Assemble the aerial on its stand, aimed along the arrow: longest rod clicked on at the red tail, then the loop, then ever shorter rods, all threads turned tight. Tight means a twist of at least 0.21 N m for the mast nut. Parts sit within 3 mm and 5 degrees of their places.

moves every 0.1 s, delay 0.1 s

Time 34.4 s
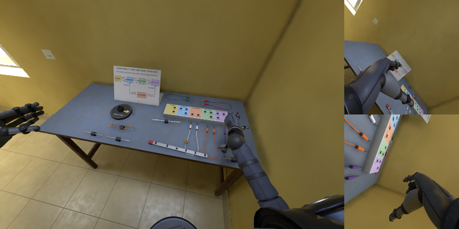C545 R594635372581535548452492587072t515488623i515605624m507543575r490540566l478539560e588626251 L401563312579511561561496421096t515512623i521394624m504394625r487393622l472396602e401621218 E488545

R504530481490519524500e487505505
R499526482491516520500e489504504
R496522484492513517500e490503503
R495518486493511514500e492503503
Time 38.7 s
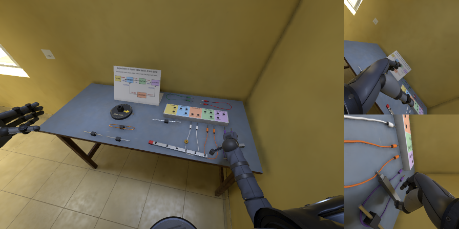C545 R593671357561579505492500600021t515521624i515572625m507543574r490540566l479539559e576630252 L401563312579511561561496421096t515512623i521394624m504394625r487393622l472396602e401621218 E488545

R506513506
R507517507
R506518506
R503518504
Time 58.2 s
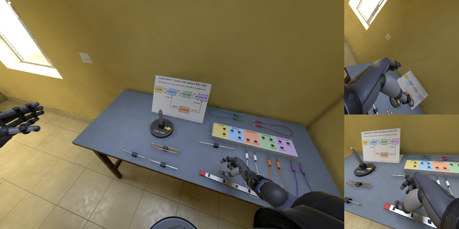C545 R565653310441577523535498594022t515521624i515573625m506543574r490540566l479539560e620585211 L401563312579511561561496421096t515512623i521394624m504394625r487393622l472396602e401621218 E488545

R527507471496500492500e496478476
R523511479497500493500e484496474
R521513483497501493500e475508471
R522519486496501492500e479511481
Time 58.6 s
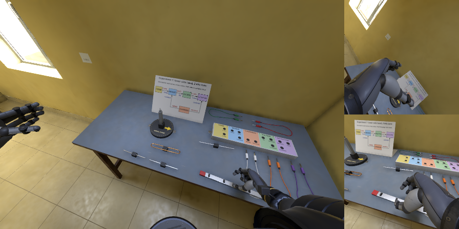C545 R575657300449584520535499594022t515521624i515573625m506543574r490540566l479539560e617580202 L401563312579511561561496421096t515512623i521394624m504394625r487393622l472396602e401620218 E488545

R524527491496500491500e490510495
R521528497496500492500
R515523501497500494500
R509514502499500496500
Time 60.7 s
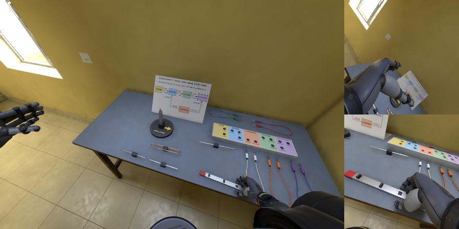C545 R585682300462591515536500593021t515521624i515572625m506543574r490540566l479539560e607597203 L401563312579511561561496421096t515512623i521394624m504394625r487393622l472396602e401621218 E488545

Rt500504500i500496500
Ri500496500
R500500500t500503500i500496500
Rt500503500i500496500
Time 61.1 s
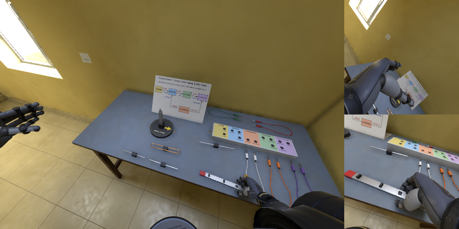C545 R585682300462591515536500593015t515526624i515568625m506543574r490540566l479539560e607597203 L401563312579511561561496421096t515512623i521394624m504394625r487393622l472396602e401621218 E488545

Rt500503500i500496500
Rt500503500i500501500
Rt499503500
Rt499504500
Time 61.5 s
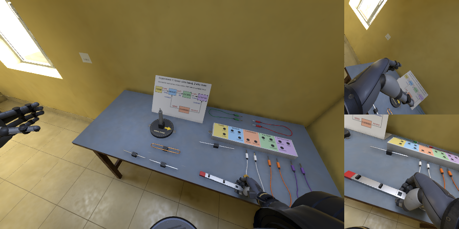C545 R585682300462591515536500593011t516529624i516565625m506543574r490540566l479539560e607597203 L401563312579511561561496421096t515512623i521394624m504394625r487393622l472396602e401621218 E488545

hold
Rt499504500
Rt500504500
Rt500503499i500496499
Rt501510497i501489497m500500498r500501498l500501498
Rt501517494i502481494m500500497r500500497l501500497
Rt501513495i502486496m500500497l501501497
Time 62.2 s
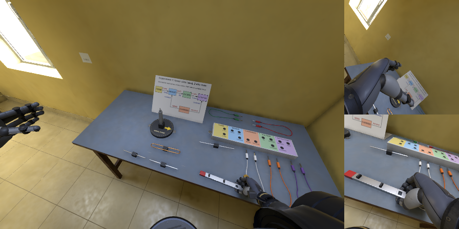C545 R585682300462591515536500593006t516533624i515565625m506544572r490541565l479539558e607596203 L401563312579511561561496421096t515512623i521394624m504394625r487393622l472396602e401621218 E488545

Rt500508497i501493498m500500497r500500497l501501497
Rm500500497r500500497
Rt500508498m500500497l500500498
Rm500500497r500500497l500500498
hold
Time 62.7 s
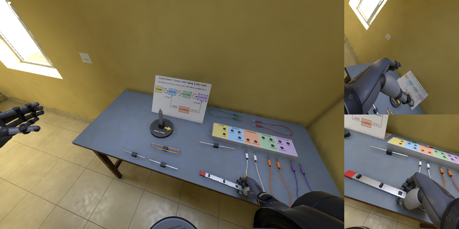C545 R585682300462591515536500593007t515533624i515565625m506544568r490540561l479540555e607597203 L401563312579511561561496421096t515512623i521394624m504394625r487393622l472396602e401621218 E488545

R500498500m500500497r500501497l500501498
R499487501
R496475504m500500497r500501498l500501498
R483475515
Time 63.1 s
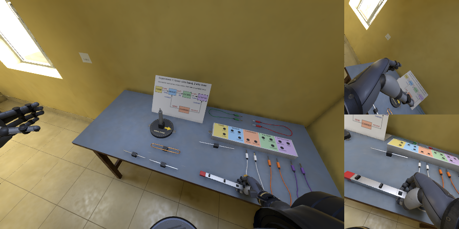C545 R585678300462592515537500593007t515533624i515565625m506544565r490541558l479541552e607596202 L401563312579511561561496421096t515512623i521394624m504394625r487393622l472396602e401621218 E488545

R470481527t501510497i501490498m500501498r499501498
R463484533500499500500t502512496i502488497
R463484534t502514495i502486496r499501499
R464484534t502516495i502484495r500502499e486530527
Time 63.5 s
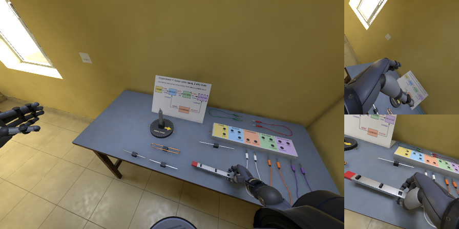C545 R570669314462592514536500593007t515533624i516565625m506545563r490542556l478542551e600607208 L401563312579511561561496421096t515512623i521394624m504394625r487393622l472396602e401621218 E488545

R465483533500499501500t502518494i502482494e486528531
R465482532i503481493e483528533
R465481532t502519493i503480493e481526535
R465480532e480524538
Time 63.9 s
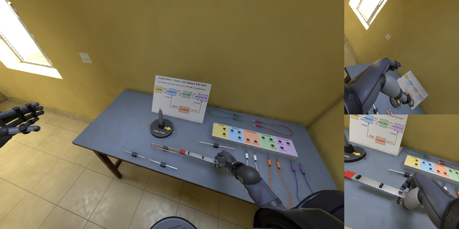C545 R553661328462591514535501594006t515534624i515565625m506545563r490543556l478542551e592620223 L401563312579511561562496421096t515512623i521394624m504394625r487393622l472396602e401621218 E488545

R465480533
R466480533500499500500
R467479532
R467478531
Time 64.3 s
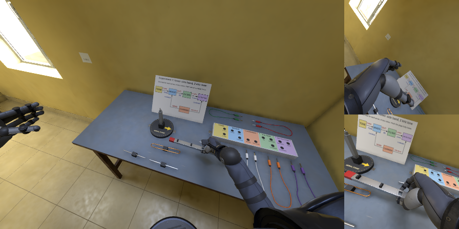C545 R538652343462591513534501594006t515534624i515565625m506545563r490543556l478542551e582628242 L401563312579511561562496421096t515512623i521394624m504394625r487393622l472396602e401620218 E488545

R467478532
R466478532500499500500
R466477532
R467477532e481495547
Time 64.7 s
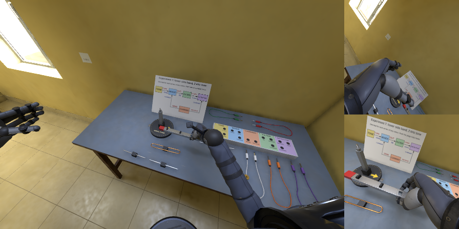C545 R525644355462591513533501594006t515534624i515565625m506545563r490543556l478542551e572630257 L401563312579511561562496421096t515512623i521394624m504394625r487393622l472396602e401621218 E488545

R468478532e488489549
R468478532500499500500e489485549
R467478533e488482548
R467479533e489478547
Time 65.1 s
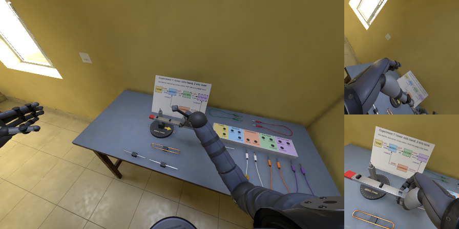C545 R510634369462592512532501595006t515534624i515565625m506545563r490543556l478542551e564626278 L401563312579511561562496421096t515512623i521394624m504394625r487393622l472396602e401620218 E488545

R466481533500499501500e489474545
R466484534e490469544
R466487534500499500500e486468541
R468493533e483468535
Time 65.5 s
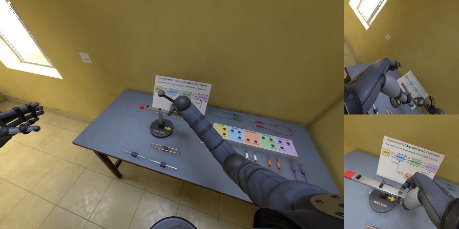C545 R494627385462592511531501595006t515534624i515565625m506545563r490543556l478542551e559615299 L401563312579511561562496421096t515512623i521394624m504394625r487393622l472396602e401621218 E488545

R469498531e477473526
R476503525501499500500
R482506516
R490504508
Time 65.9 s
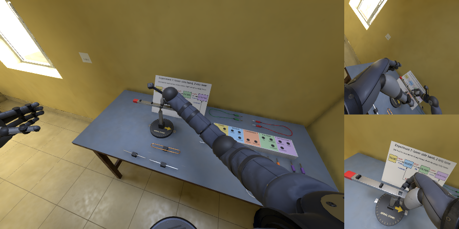C545 R482626397462592511530501595006t515534624i515565625m506545563r490543556l478541551e549603311 L401563312579511561562496421096t515512623i521394624m504394625r487393622l472396602e401621218 E488545

R497501503500500501500
R500501500
hold
hold
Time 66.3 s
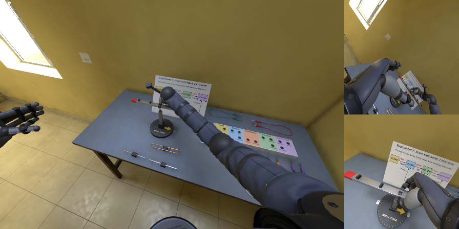C545 R480627398462592511530501595006t515534624i515565625m506545563r490543556l478541551e546601312 L401563312579511561561496421096t515512623i521394624m504394625r487393622l472396602e401621218 E488545

hold
R499505498
R499511497
R499515498
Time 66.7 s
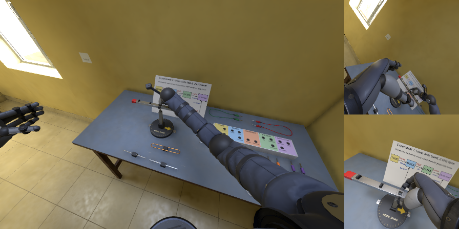C545 R480629398461592511530501595006t515534624i515565625m506545563r490543556l478542551e546602311 L401563312579511561561496421096t515512623i521394624m504394625r487393622l472396602e401620218 E488545

R500515499
R500514500
R500512500
R500507499
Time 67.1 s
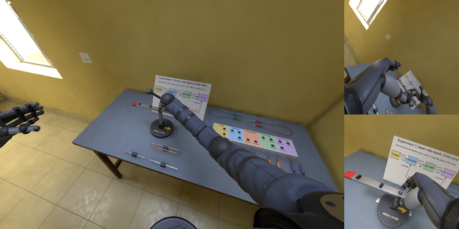C545 R480636398461592511530502595006t515534624i515565625m506545563r490543556l478541551e545604309 L401563312579511561561496421096t515512623i521394624m504394625r487393622l472396602e401620218 E488545

hold
hold
hold
R500500500
R499500500500498500500t501514495i502485495
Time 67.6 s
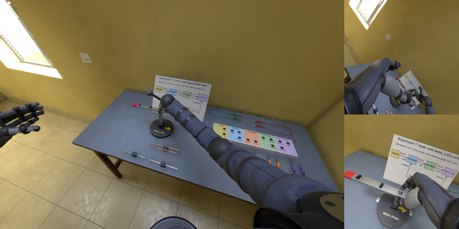C545 R480637398461592511530501595006t515534624i515565625m506545563r490543556l478542551e545604309 L401563312579511561561496421096t515512623i521394624m504394625r487393622l472396602e401620218 E488545

Rt501505499i501495499
Rt500499500i500501500
Rt500498500i500502500
Rt500497500i500503500
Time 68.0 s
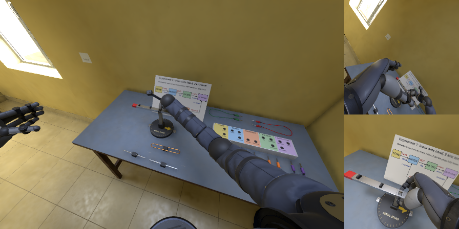C545 R480637398461592510529501596008t515532624i515566625m506545563r490543556l478542551e546604309 L401563312579511561561496421096t515512623i521394624m504394625r487393622l472396602e401621218 E488545

Rt500496500i500504500
Rt500492500i500506500m500499505r500498504l500499502
Rm500498507r500499503l500498505
Rt500494500i500501500m500498508r500498507l500499504
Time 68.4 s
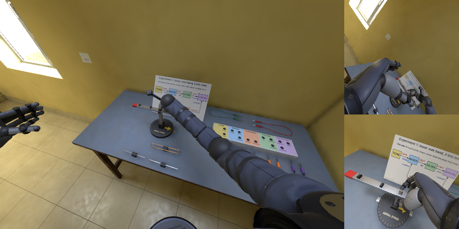C545 R480637398461592510529501596015t515528624i515570625m506544564r490543556l478541551e546604309 L401563312579511561561496421096t515512623i521394624m504394625r487393622l472396602e401621218 E488545

Rm500500506r500499504
Rm500501504l500500502
Rm500500502r500500502
Rm500500502r500500502
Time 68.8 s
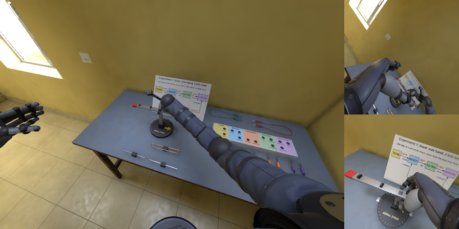C545 R480637398461592510529501596020t515522624i515572625m506543572r490541562l478540556e546604309 L401563312579511561561496421096t515512623i521394624m504394625r487393622l472396602e401621218 E488545

Rr500500502l501500502
R501498500r500500502
R500490500
R500483500l500500501
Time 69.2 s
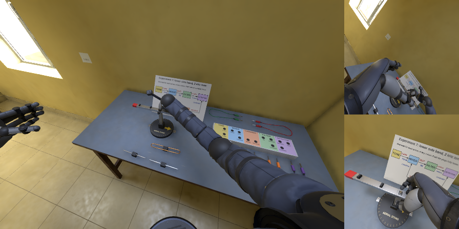C545 R480635398461592510529501596020t515522624i515572625m506543574r490541565l479540558e546604309 L401563312579511561561496421096t515512623i521394624m504394625r487393622l472396602e401621218 E488545

R500481500r500499501
R501484500l500499501
R500490500
R500496500
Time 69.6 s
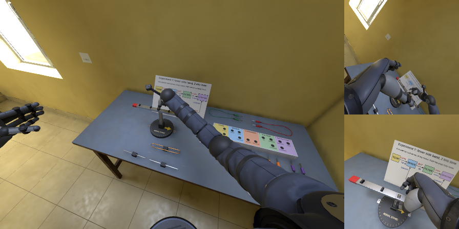C545 R480629398461592510529501596020t515522624i515572625m506543574r490540566l478539559e546602311 L401563312579511561561496421096t515512623i521394624m504394625r487393622l472396602e401621218 E488545

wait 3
Rt500499501i500502501
Rt500492502i499510502
Rt500480502i499522501
Rt500471499i500528498
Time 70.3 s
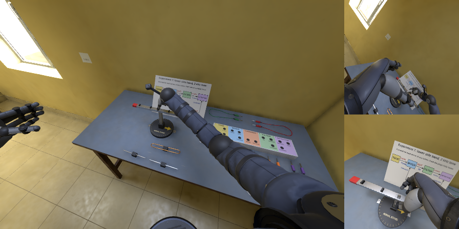C545 R480628398461592510529501596024t514520625i515575626m506543574r490540566l478539559e546602311 L401563312579511561561496421096t515512623i521394624m504394625r487393622l472396602e401621218 E488545

Rt501474497i501524497
Rt501483497
hold
hold
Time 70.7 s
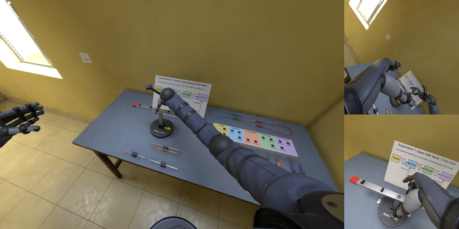C545 R480628398461592510529501596068t515490624i515605624m506543574r490540566l478539559e546602311 L401563312579511561561496421096t515512623i521394624m504394625r487393622l472396602e401621218 E488545

hold
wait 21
R511492494501495500500t500513502i500486502e518502500
R522484487501490500500t500516501i500482499
R532478482501486501500t500515499i500484497
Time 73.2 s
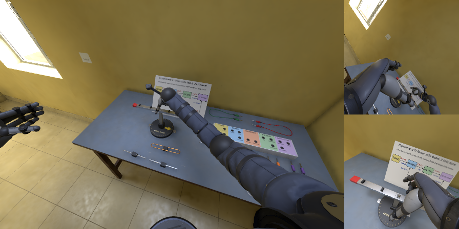C545 R483626396461592509524500597062t515494624i515598625m506543574r490540566l478539559e553603310 L401563312579511561561496421096t515512623i521394624m504394625r487393622l472396602e402620218 E488545

R537476479501483501500t500510494i500488487
R539476478501481500500t500510487i501489484
R538478477501481499500t500511484i501490487
R537480477501482499500t500510488i500497494
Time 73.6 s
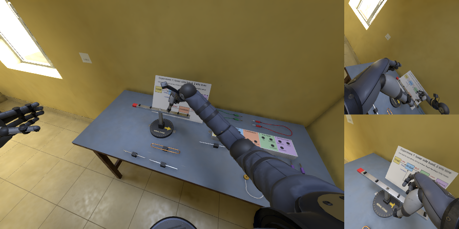C545 R496617388459591502502499600038t516508619i516581614m506543574r490540566l478539559e568604308 L401563312579511561561496421096t515512623i521394624m504394625r487393622l472396602e401621218 E488545

R536482477501482500500t500505493i500498498
R537484477501481500500t499499500i500498499
R537487476502481500500t500501499i500499500
R536490475502482499500
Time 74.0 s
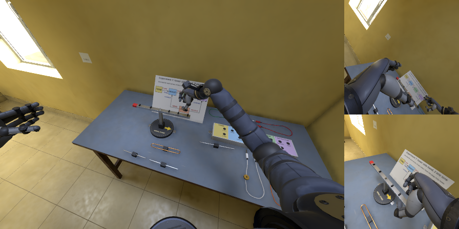C545 R515608376462592492471496596028t515516608i516575607m506543574r490540566l478539559e591600301 L401563312579511561561496421096t515512623i521394624m504394625r487393622l472396602e401621218 E488545

R536492475502482499500
R535496476502482499500
R534499475502482499500
R534502474502482499500
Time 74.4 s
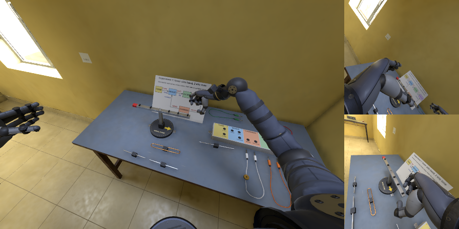C545 R529606366465593487449493586026t516518607i516575608m506543574r490540566l478539559e603597295 L401563312579511561561496421096t515512623i521394624m504394625r487393622l472396602e401621218 E488545

R534505474502482499500
R533508474503482499500
R532511474503482499500
R532514474503482499500
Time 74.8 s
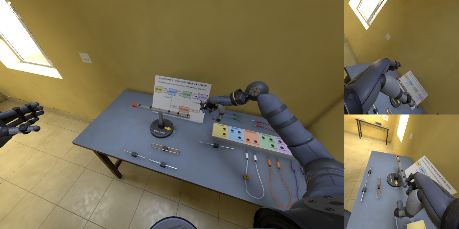C545 R546609353472594482425490566026t516518606i516575608m506543574r490540566l478539559e616592282 L401563312579511561561496421096t515512623i521394624m504394625r487393622l472396602e401621218 E488545

R531517475503482499500
R530520474503482498500
R530522474504482498500
R529524475504482499500
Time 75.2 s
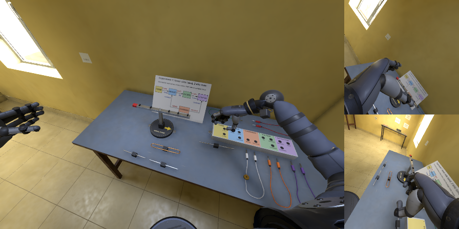C545 R560617342479596481410489542026t516518606i516575608m506543574r490540566l478539559e623590271 L401563312579511561561496421096t515512623i521394624m504394625r487393622l472396602e401621218 E488545

R528526475504482498500
R527529475504482498500
R527531476504483498500
R526533477504483498500
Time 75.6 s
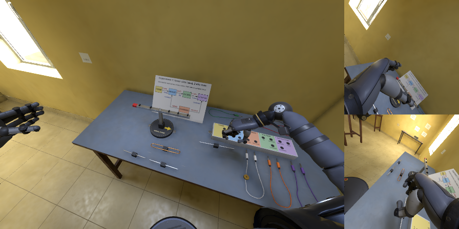C545 R573629331486597482402489516026t516518606i516575608m506543574r490540566l478539559e625590263 L401563312579511561561496421096t515512623i521394624m504394625r487393622l472396602e401621218 E488545

R525534478504482498500
R524535480505482498500
R523536481505482498500
R522538482505482498500
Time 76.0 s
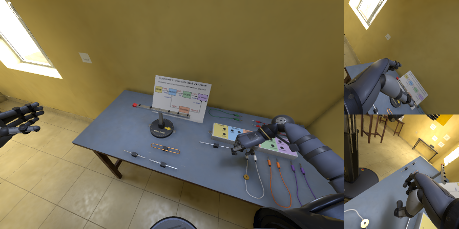C545 R583642322492599486401490492026t516518606i516575608m506543574r490540566l478539559e625591259 L401563312579511561561496421096t515512623i521394624m504394625r487393622l472396602e401621218 E488545

R522538483505483499500
R521537485505483499500
R520537488505483498500
R518536491505483498500
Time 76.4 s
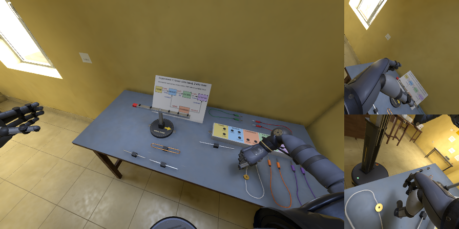C545 R593659315496600492406494465026t516518606i516575608m506543574r490540566l478539559e624594256 L401563312579511561561496421096t515512623i521394624m504394625r487393622l472396602e401621218 E488545

R515532493505484499500
R512525496504488499500
R508518498503492499500
R504509499502495499500
